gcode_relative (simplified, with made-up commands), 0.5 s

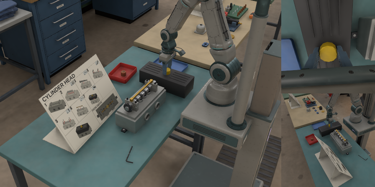R 410 -65 119, 0 0 -100, 0 100 0, 41. Camera -289 1296 1144, 43 -66 -61, -84 -54 0

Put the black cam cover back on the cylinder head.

G91 G1 X-0.8 Y18.9 Z96.1 A-0.2 B-0.3 C6.9 S31.3
